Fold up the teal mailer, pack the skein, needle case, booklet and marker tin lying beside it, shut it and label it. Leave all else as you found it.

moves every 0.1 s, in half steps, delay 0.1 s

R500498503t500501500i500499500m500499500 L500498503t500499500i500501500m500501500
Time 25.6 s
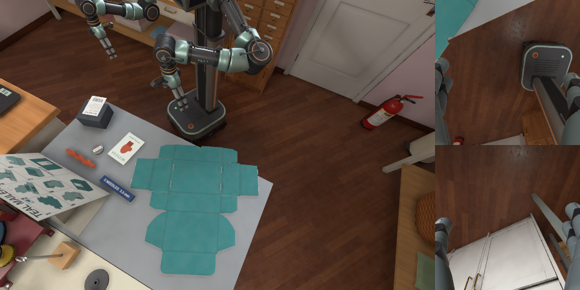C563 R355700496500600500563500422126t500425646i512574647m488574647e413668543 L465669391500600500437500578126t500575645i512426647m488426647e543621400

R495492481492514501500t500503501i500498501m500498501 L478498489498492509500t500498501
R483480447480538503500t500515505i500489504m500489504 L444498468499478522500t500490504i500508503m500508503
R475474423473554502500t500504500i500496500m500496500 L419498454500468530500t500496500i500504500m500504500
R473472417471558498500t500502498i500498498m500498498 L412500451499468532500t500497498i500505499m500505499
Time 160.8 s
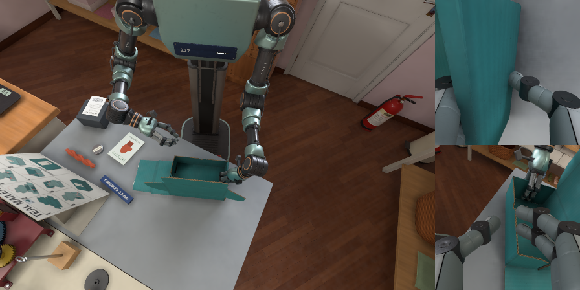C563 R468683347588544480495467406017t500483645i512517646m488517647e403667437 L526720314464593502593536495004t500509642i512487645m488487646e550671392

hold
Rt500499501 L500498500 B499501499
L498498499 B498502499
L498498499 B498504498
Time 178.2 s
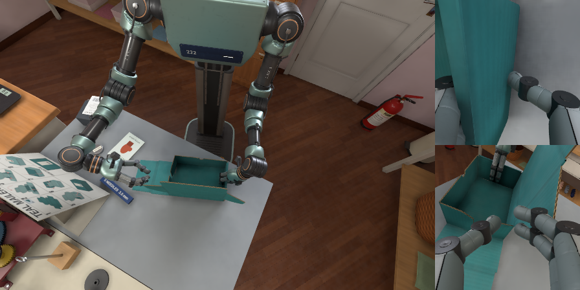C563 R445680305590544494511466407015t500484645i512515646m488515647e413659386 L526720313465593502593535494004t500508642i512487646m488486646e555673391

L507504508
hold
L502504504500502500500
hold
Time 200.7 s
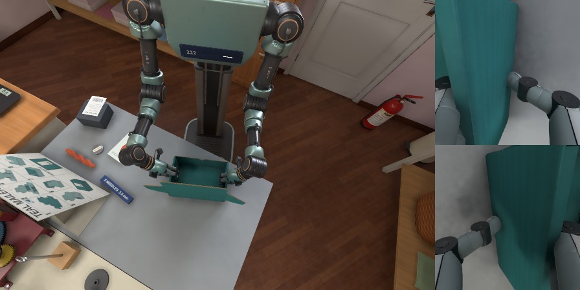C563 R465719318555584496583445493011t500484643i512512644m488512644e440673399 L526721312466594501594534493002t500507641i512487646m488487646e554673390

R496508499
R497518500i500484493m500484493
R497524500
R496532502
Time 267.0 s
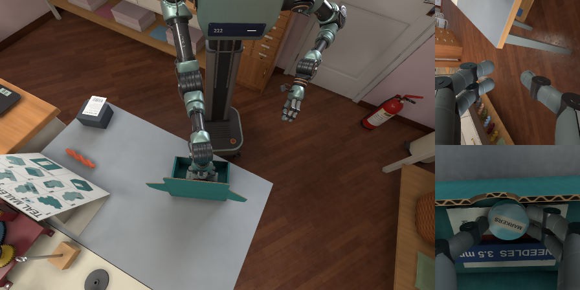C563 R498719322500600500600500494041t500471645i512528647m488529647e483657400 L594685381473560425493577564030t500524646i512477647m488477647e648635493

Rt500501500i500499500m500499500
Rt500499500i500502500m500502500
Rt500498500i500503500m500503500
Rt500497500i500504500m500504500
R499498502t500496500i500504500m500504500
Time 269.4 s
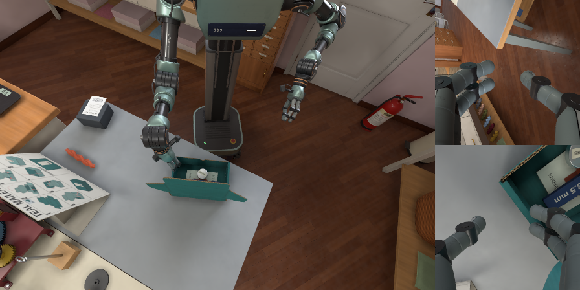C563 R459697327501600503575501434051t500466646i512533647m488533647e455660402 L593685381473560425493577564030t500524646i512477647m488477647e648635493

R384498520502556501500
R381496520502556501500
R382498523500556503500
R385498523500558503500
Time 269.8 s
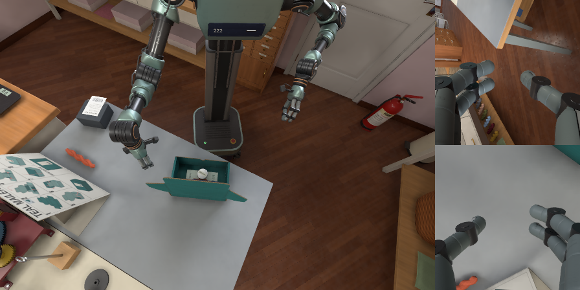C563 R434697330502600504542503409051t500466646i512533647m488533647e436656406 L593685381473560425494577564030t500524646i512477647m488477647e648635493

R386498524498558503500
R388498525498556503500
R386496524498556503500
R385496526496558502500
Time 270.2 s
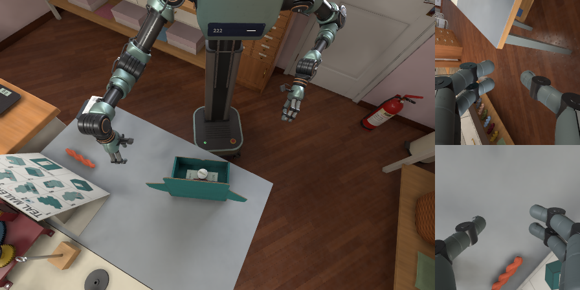C563 R410697335501600503501503400051t500466646i512533647m488533647e419649412 L593685381473560425494577564030t500524646i512477647m488477647e648635493

R395496523495554504500
R435498516498534503500
R477498507499514502500
hold
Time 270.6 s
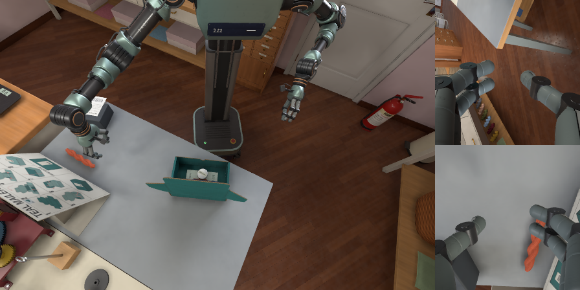C563 R389696340500600501465501406051t500466646i512533647m488533647e410642416 L593685381473560425494577564030t500524646i512477647m488477647e648635493

hold
hold
R500498503
R500498503
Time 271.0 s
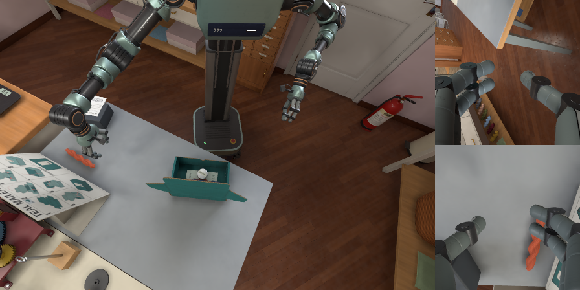C563 R389696340500600500464500407051t500466646i512533647m488533647e410642416 L593685381473560425493577564030t500524646i512477647m488477647e648636493

R503498502
hold
hold
hold
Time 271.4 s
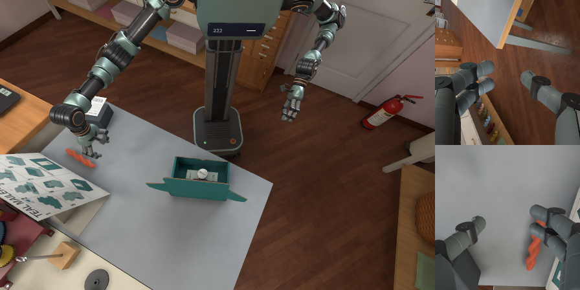C563 R389696340500600500465500406051t500466646i512533647m488533647e410642416 L593685381473560425494577564030t500524646i512477647m488477647e648636493

B501499499
B507494494
R499498502 B517483485
B529472476
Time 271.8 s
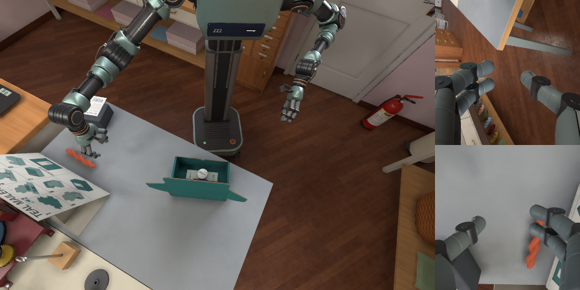C563 R387696340499600500463500407051t500466646i512533647m488533647e409642416 L592685379472560425494577564030t500524646i512477647m488477647e647636491

B536464470
B537463468
B533466471
B524476479
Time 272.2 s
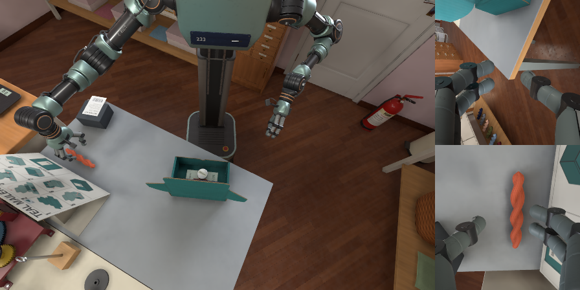C563 R361697335500600501455501410051t500466646i512533647m488533647e392642411 L568685356466561428500577564030t500524646i512477647m488477647e636636467

B511489490
hold
hold
hold
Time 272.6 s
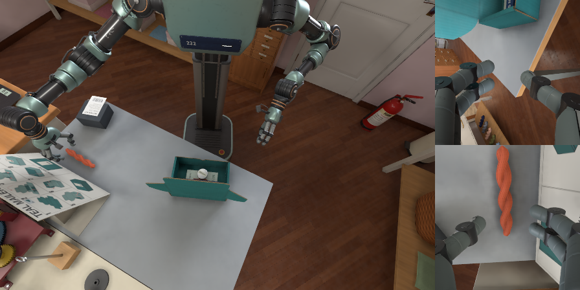C563 R354696336500600500453500412051t500466646i512533647m488533647e383642410 L561685351464560429502577564030t500524646i512477647m488477647e630635455

hold
hold
hold
hold
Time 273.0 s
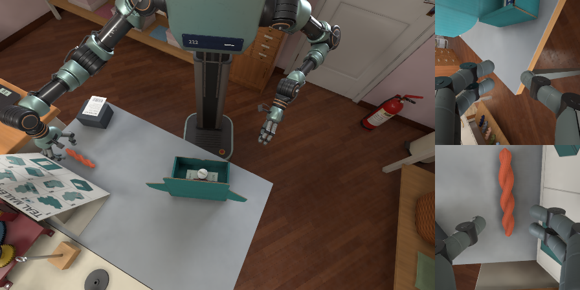C563 R354697336500600500453500412051t500466646i512533647m488533647e384642409 L562685351464560429502577564030t500524646i512477647m488477647e630636455

hold
hold
hold
R498542503t500502500i500498500m500499500
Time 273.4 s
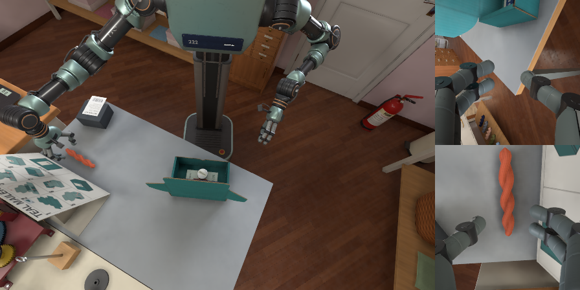C563 R354696336500600500453500412051t500466646i512533647m488533647e384642409 L562685351464560429502577564030t500524646i512477647m488477647e630635455

R494584505500502500500t500506499i500496499m500496499
R495600506t500503500i500498500m500498500
R496588505t500501500
R499568504t500498500
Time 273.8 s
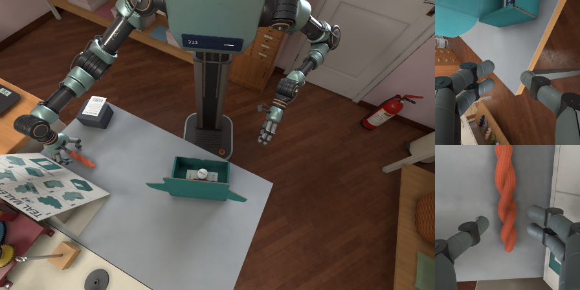C563 R353713336500600501452501412045t500469645i512531646m488531646e388646408 L562685351464560429502577564030t500524646i512477647m488477647e630636455

R500546503
R500522503t500499500
hold
hold
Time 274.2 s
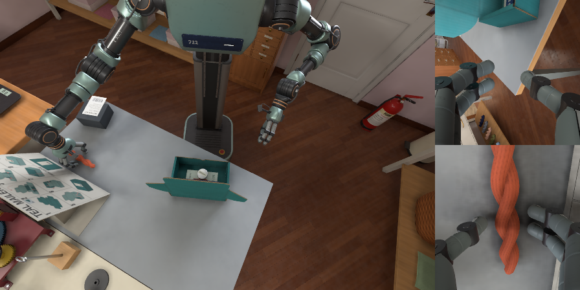C563 R353722337500600500452500412046t500468645i512531647m488531647e391648405 L562685351464560429502577564030t500524646i512477647m488477647e630635455

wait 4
R500496500
hold
hold
hold
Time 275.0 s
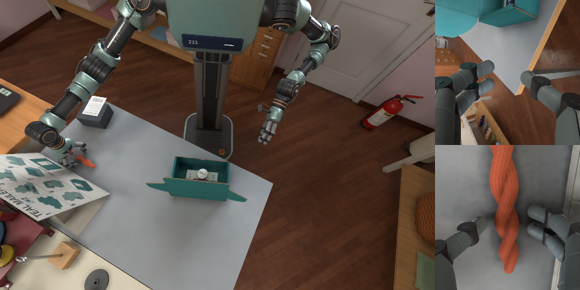C563 R353721337500600500452500412046t500468645i512531647m488531647e391648405 L562685351464560429502577564030t500524646i512477647m488477647e630635455

Rt500505500i500495500m500495500
hold
R500498503t500505500i500495500m500495500
Rt500505500i500495500m500495500
Rt500505500i500495500m500495500
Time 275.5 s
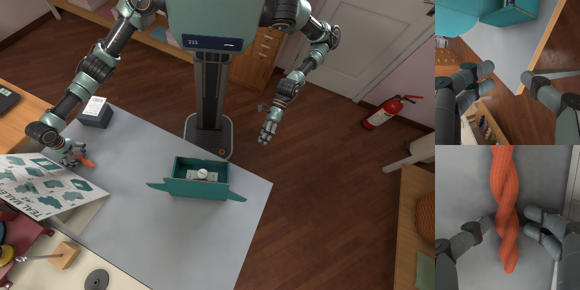C563 R353721337500600500452500412036t500473645i512526647m488526647e391648405 L562685351464560429502577564030t500524646i512477647m488477647e630636455

Rt500505500i500495500m500495500
Rt500505500i500495500m500495500
Rt500505500i500495500m500495500
Rt500501500i500499500m500499500
Rt500505498i500496498m500497498
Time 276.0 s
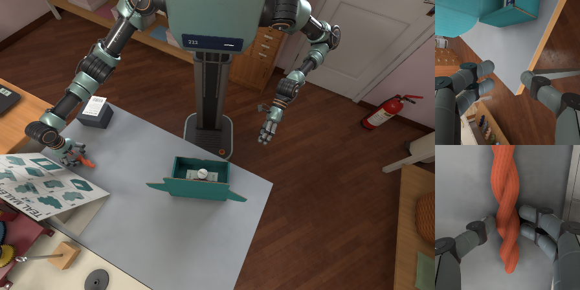C563 R353721337500600500452500412026t500478646i512521647m488521647e391648405 L562685351464560429502577564030t500524646i512477647m488477647e630635455

Rt500509496i500493497m500494497
Rt500511496i500492497m500492497
R502486501m500493498
R502464501m500493498
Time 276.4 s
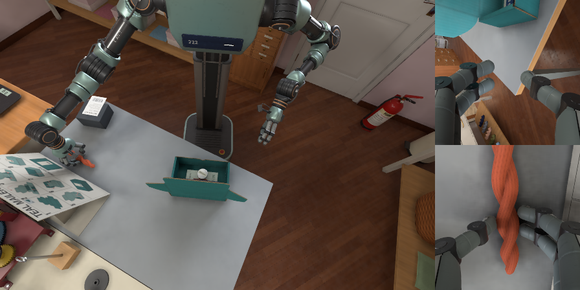C563 R353721337500600500452500412023t500480645i512519646m488520646e391648405 L562685351464560429502577564030t500524646i512477647m488477647e630636455

R500438503i500493498
R500418503i500493498
R500404503
R500402503
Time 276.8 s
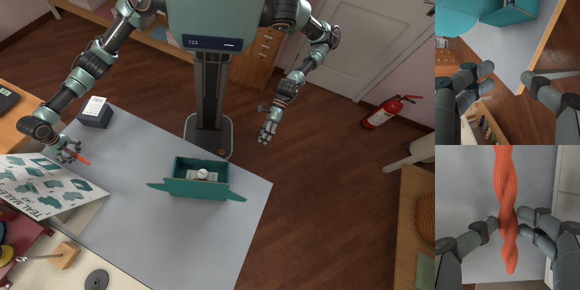C563 R353710337499600500452500412020t500481645i512518646m488518645e387646408 L562685351464560429502577564030t500524646i512477647m488477647e630635455

R500422503
R502460501
R502490501
hold
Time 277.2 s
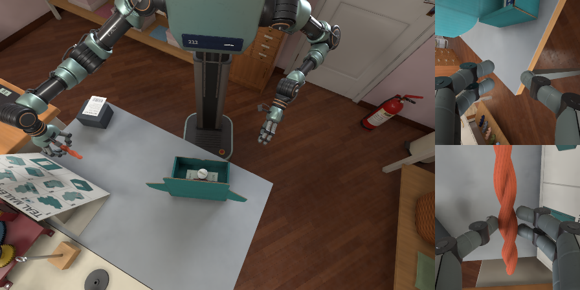C563 R353695337499600500452500412019t500482645i512518646m488518645e383641410 L562685351464560429502577564030t500524646i512477647m488477647e630636455

hold
hold
hold
B496508505
B488521513
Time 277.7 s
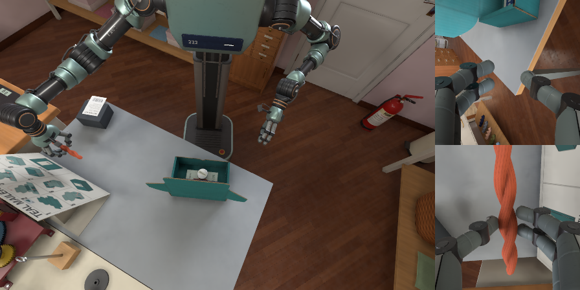C563 R353695337500600500452500412019t500482644i512518645m488518645e383641410 L562685351464560429502577564030t500524646i512477647m488477647e630636455

B480535521
B475545526
B473549529
B474546528
